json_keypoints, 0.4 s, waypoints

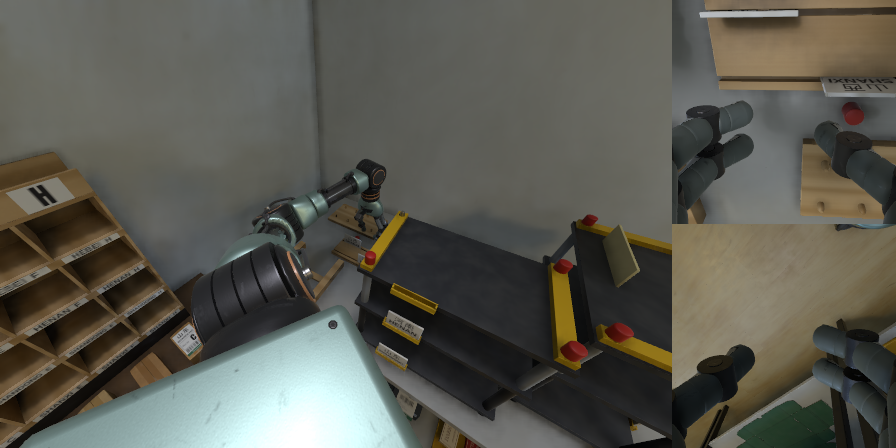R 227 -301 745, 9 -15 -98, 21 97 -12, 36, tips 0 -27 145, 12 26 147, -12 26 147. L 467 598 925, 9 -2 -100, -45 89 -6, 38, tips 0 28 145, 12 -27 146, -12 -27 147. Base. Head 65 40. Camera 87 78 1489, 32 69 -64, 91 -42 0
{"right": {"points": [216.1, -283.6, 862.8, 221.5, -328.3, 748.1, 233.3, -274.1, 741.1], "thumb": [0.0, -27.1, 145.4], "index": [11.5, 25.8, 146.5], "middle": [-11.5, 25.8, 146.5]}, "left": {"points": [455.9, 600.2, 1044.3, 454.2, 623.5, 923.1, 480.2, 572.1, 926.6], "thumb": [0.0, 27.8, 145.4], "index": [11.5, -27.0, 146.1], "middle": [-11.5, -26.9, 146.6]}, "base": [0.0, 0.0, 0.000], "head": [1.133, 0.699]}

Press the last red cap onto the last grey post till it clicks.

{"right": {"points": [216.3, -283.3, 862.5, 221.7, -328.3, 747.9, 233.5, -273.7, 740.8], "thumb": [0.0, -27.4, 145.5], "index": [11.5, 26.3, 146.6], "middle": [-11.5, 26.3, 146.6]}, "left": {"points": [453.0, 675.0, 995.2, 446.7, 699.5, 874.4, 487.6, 659.2, 877.8], "thumb": [0.0, 28.2, 145.5], "index": [11.5, -26.8, 146.1], "middle": [-11.5, -26.7, 146.6]}, "base": [-0.1, 0.0, 0.000]}
